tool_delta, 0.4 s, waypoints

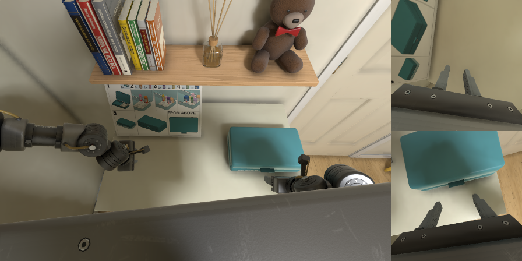R 301 671 179, 2 91 42, 100 -1 -3, 74. L -259 734 295, 0 93 37, 3 37 -93, 32. Base. Head -6 60. Camera 1620, 0 87 50, 100 0 0

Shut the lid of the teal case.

R495503487502498500500 L500500501500500500500 B500500500
